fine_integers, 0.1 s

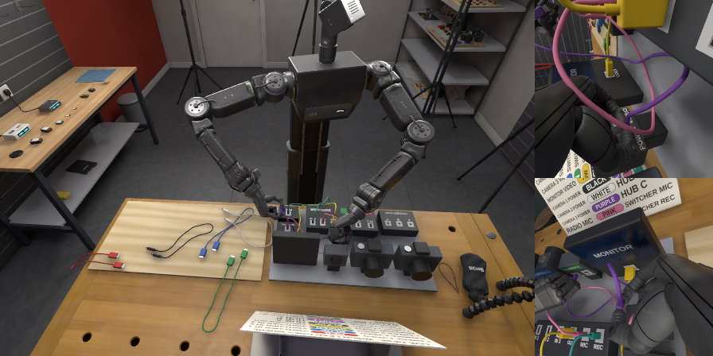R 474 -258 152, 7 92 -38, 84 -26 -47, 4, tips 15 26 91, 16 46 92, 6 37 53, -9 36 47, -18 35 43. L 600 -94 71, 72 -19 -67, 25 97 0, 0, tips 15 -29 90, 16 -44 90, 6 -38 53, -8 -36 47, -18 -35 43. Base. Camera 1132 -398 925, -73 10 -68, 16 99 -4
47428,-25769,15231,-18005,-9380,-7183,350,1499,2571,9080,1572,4615,9210,568,3746,5272,-896,3624,4671,-1832,3483,4295,59994,-9381,7133,2973,22861,-1284,0,1543,-2934,8952,1603,-4372,9038,585,-3791,5282,-814,-3573,4719,-1823,-3488,4265,0,0,0

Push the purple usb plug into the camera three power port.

47627,-25786,15126,-18010,-9361,-7160,0,1622,3795,8563,1844,3327,8238,569,3749,5266,-915,3648,4630,-1766,3399,4368,59976,-9230,6983,2930,22865,-1271,0,1555,-3924,8535,1753,-3574,8639,585,-3742,5378,-820,-3586,4698,-1771,-3416,4334,27,-9,0
